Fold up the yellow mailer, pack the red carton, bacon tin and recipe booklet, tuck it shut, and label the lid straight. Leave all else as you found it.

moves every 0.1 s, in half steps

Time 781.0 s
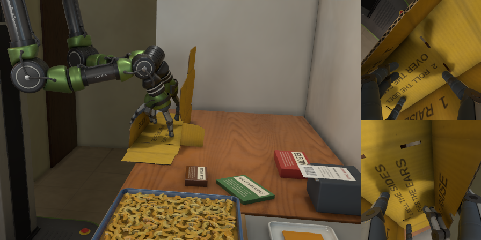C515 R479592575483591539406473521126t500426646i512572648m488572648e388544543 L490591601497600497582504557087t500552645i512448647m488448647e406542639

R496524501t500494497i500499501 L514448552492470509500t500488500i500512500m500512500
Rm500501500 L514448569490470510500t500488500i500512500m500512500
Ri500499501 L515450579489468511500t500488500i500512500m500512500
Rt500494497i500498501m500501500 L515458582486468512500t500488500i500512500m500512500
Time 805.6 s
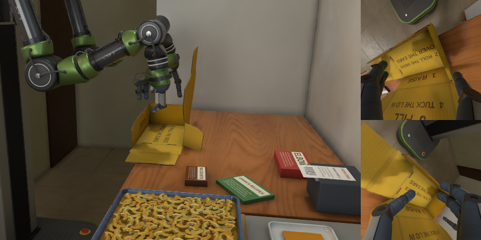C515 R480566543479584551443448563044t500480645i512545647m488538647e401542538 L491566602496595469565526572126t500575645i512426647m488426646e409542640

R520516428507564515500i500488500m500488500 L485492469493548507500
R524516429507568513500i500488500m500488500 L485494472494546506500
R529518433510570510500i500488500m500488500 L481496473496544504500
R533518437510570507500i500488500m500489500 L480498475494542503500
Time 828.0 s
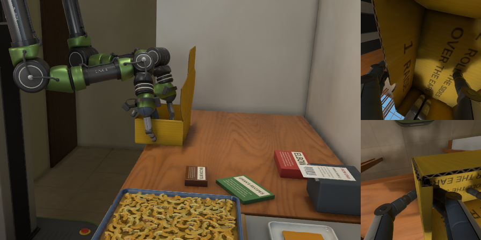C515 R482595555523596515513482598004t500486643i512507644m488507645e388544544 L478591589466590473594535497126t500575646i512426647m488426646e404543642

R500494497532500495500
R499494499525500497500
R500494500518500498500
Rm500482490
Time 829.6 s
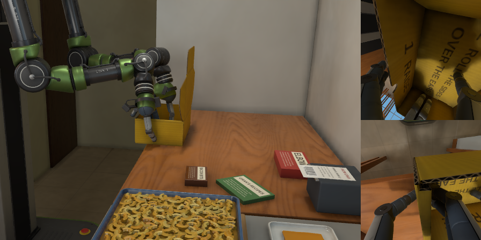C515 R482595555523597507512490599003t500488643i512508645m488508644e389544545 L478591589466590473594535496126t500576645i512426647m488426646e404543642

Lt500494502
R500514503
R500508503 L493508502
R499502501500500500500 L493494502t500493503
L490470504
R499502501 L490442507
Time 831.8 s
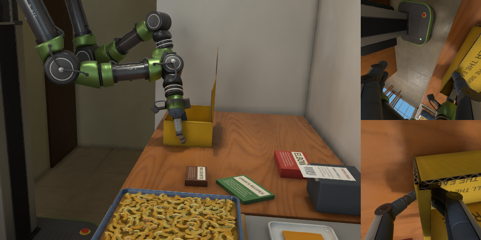C515 R506595552523597508510489599004t500488642i512509645m488509644e411538548 L475559593460588474592540496126t500575646i512426647m488426646e411541640

hold
R503502500
hold
hold
hold
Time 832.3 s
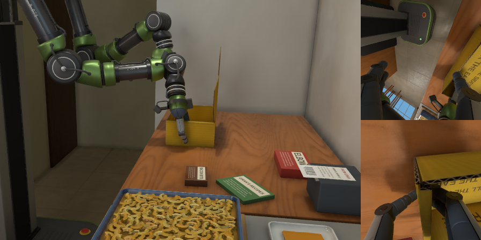C515 R508595552523597508510489599003t500488642i512509645m488509644e412537548 L475559593460588474592540496126t500575646i512426647m488426646e411541640

R500498500
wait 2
R497500500
hold
Rt500513495i500492497m500487494
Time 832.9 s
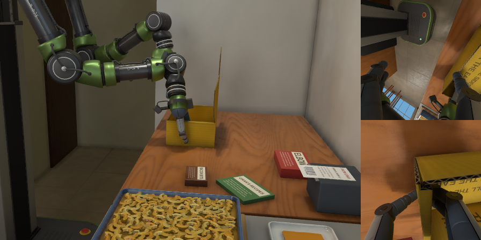C515 R508595552523597508510489599004t500488643i512509645m488509644e412537548 L475559593460588473592540496126t500575646i512426647m488426646e411541640

Rt500503499i500498499m500497499
R497502500t500499500i500501500m500501500
Rt500498500i500502500m500502500
R497502500t500497500i500503500m500503500
Rt500494500i500507500m500507500
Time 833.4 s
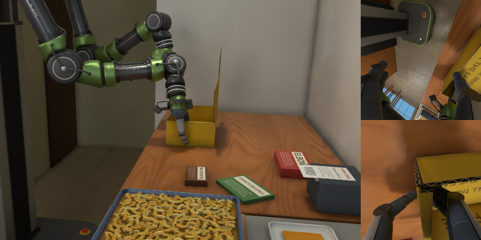C515 R508595552523597508510489599011t500485643i512512645m488512645e412537548 L476559593460588474591540496126t500575646i512426647m488426646e411541640

Rt500484502i500517501m500519501
Rt500476502i500524501m500525501
Rt500471502i500528501m500528501
Rt500471501i500529501m500528501
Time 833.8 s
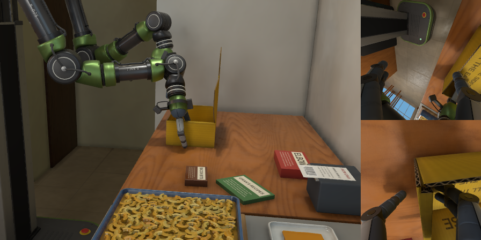C515 R508595552523597508510489599066t500457646i512539647m488540647e412538548 L475559593460588474592540496126t500575646i512426647m488426646e411541640

Rt500473500i500528500m500527500
Rt500484500
Rt500492499
hold
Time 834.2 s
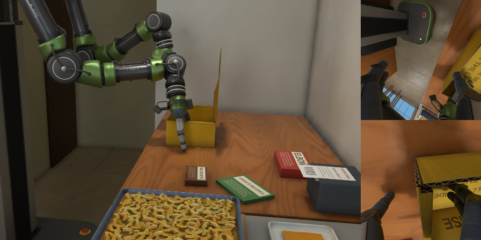C515 R508595552523597508510489599109t500436646i512562647m488562646e412537548 L475559593460588474592540496126t500575646i512426647m488426646e411541640

hold
Rm500501500
R497498500
hold
R497490500
R497472500
R499454501
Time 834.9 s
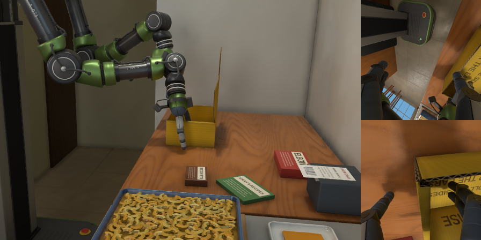C515 R508594552523597508510489599110t500436645i512562647m488563646e412538548 L475559593460588474591540496126t500575646i512426647m488426646e411541640

R499446501
R499442501
R499436499
R499430499
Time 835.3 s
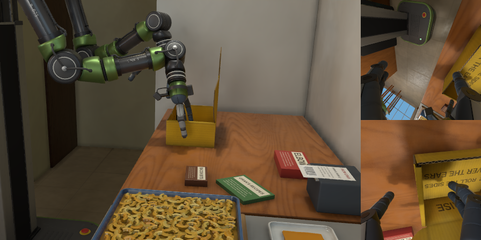C515 R508583552523597508510489599110t500436645i512562647m488563646e412537548 L475559593460588474591540496126t500575646i512426647m488426646e411541640

R499428499
R497426500
R499426501
R499430501
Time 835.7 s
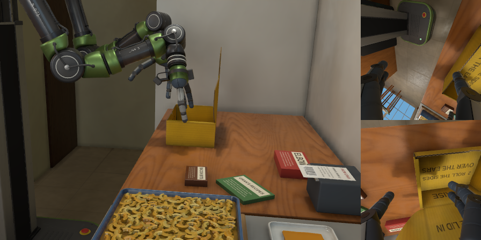C515 R508570552523597508510489599110t500436645i512562647m488563646e414536549 L475559593460588474591540496126t500575646i512426647m488426646e411541640

R499442501
R497456500
hold
R499488499
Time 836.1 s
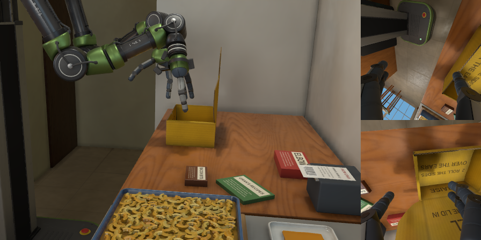C515 R508563552523597508510489599110t500436645i512562647m488563646e416535549 L475559593460588473591540496126t500575646i512426647m488426646e411541640

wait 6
R497498500
hold
hold
R485494504500494500500 L496496516500496500500
R468490508503486500500 L493492535500488497500
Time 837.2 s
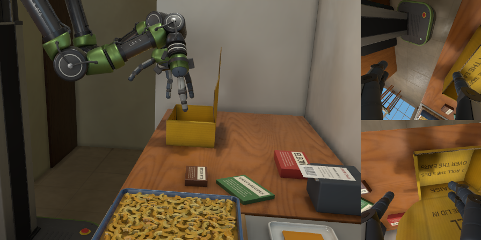C515 R507563552523597508510489599110t500436645i512562647m488563646e416535549 L475559593460588473592540497126t500575646i512426647m488426646e411542640

R438482515507472498500 L491486572500476494500
R413474521508458497500 L487480602500468492500
R397468526511450497500 L485476625500460489500
R392466526513446498500 L484474632501458490500
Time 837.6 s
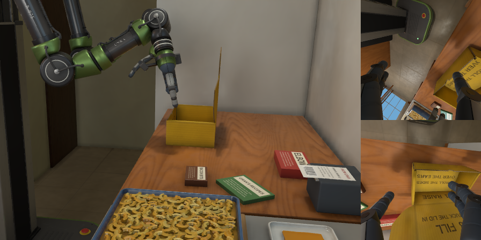C515 R495559555521596517488485598110t500436645i512562647m488563646e404540547 L474556608469589467592536512126t500575646i512426647m488426646e403544646

R392468526513446501500 L485476633503458489500
R393470524513448501500 L487476632504458490500
R401472524511452503500 L487476632504458490500
R413474521510458501500 L487476632506458491500
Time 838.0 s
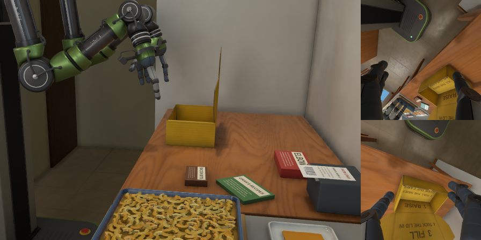C515 R476554560514594530459478588110t500436645i512562647m488563646e390544544 L472552631485591462588530536126t500575646i512426647m488426646e394545650

R434480517507468501500 L485476633507458490500
R455486512506478503500 L485476630507458490500
R477492506 L486476620507460493500
R490496502 L489480606506466494500
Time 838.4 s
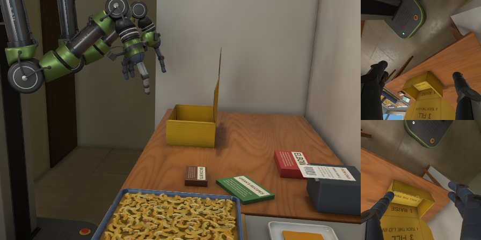C515 R467551563507593535446474580110t500436645i512562647m488563646e385545543 L470548654500593462578524558126t500575646i512426647m488426646e390545651

L493486579507474496500
L495490554504482496500
L496494527
hold
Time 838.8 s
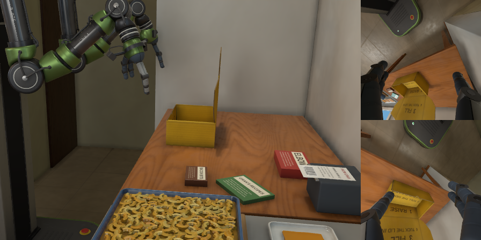C515 R467551563507593535446474580110t500436645i512562647m488563646e385545543 L469546665506593465570521568126t500575646i512426647m488426646e390545652

hold
hold
hold
B506495500
L497498500 B516487500
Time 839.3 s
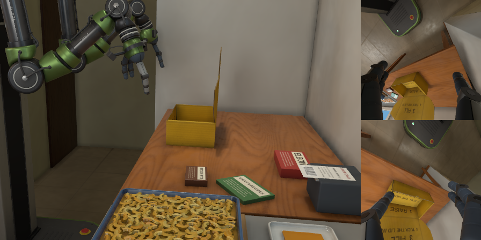C515 R467551562507593535446474580110t500436645i512562647m488563646e385545542 L469546665507593465570521568126t500575646i512426647m488426646e391545651

B528477500
B538470500
B545464499
L506500494501500501500 B548461499
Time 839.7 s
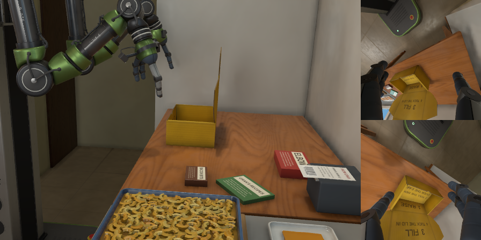C515 R480551549507593535446474580110t500436645i512562647m488563646e398545529 L483546652507593465570521568126t500575646i512426647m488426646e404545638

B548461499
B545464500
B538469500
B529476500
